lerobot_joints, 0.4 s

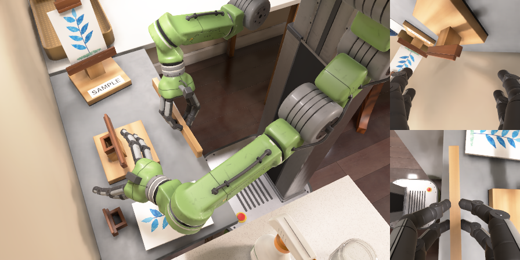R joints -16 -27 24 113 64 -122 60, 336 -25 80, 7 41 -91, 100 4 9, 9, tips 18 -12 145, 18 13 145, -18 13 145, -18 -12 145. L joints 11 -23 63 45 93 -90 -123, 540 57 135, 38 -83 -40, 71 54 -45, 126, tips 19 74 146, 18 -74 146, -18 -74 146, -18 74 147. Torso joints 771. Base. Camera 529 468 815, -24 -51 -83, -90 43 0
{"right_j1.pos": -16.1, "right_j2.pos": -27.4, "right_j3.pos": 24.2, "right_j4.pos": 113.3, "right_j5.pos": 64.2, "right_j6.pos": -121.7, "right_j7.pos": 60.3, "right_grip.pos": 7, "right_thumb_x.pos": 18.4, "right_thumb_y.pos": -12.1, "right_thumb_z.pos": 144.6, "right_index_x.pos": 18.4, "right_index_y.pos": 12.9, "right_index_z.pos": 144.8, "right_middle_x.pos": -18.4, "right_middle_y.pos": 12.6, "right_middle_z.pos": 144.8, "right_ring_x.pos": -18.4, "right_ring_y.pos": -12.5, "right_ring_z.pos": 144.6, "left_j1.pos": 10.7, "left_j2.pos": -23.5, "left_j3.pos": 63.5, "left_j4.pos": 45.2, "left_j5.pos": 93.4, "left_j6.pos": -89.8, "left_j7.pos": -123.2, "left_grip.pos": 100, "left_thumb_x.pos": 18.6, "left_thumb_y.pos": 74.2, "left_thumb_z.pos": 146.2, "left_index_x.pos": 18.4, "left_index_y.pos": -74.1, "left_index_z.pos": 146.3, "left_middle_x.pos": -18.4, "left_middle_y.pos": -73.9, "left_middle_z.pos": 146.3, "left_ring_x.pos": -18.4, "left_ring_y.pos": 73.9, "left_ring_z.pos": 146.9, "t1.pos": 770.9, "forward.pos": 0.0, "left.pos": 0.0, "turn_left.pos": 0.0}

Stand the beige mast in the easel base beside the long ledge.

{"right_j1.pos": -8.4, "right_j2.pos": -23.4, "right_j3.pos": 23.3, "right_j4.pos": 113.8, "right_j5.pos": 72.4, "right_j6.pos": -124.5, "right_j7.pos": 31.1, "right_grip.pos": 0, "right_thumb_x.pos": 18.4, "right_thumb_y.pos": 15.8, "right_thumb_z.pos": 127.5, "right_index_x.pos": 18.4, "right_index_y.pos": -29.1, "right_index_z.pos": 113.8, "right_middle_x.pos": -18.4, "right_middle_y.pos": -29.3, "right_middle_z.pos": 113.8, "right_ring_x.pos": -18.4, "right_ring_y.pos": 28.2, "right_ring_z.pos": 115.0, "left_j1.pos": 7.1, "left_j2.pos": -31.5, "left_j3.pos": 55.6, "left_j4.pos": 51.9, "left_j5.pos": 105.8, "left_j6.pos": -59.6, "left_j7.pos": -135.2, "left_grip.pos": 100, "left_thumb_x.pos": 18.6, "left_thumb_y.pos": 74.2, "left_thumb_z.pos": 146.2, "left_index_x.pos": 18.4, "left_index_y.pos": -74.2, "left_index_z.pos": 146.2, "left_middle_x.pos": -18.4, "left_middle_y.pos": -74.0, "left_middle_z.pos": 146.2, "left_ring_x.pos": -18.4, "left_ring_y.pos": 73.9, "left_ring_z.pos": 147.0, "t1.pos": 771.0, "forward.pos": 0.0, "left.pos": 0.0, "turn_left.pos": 0.0}
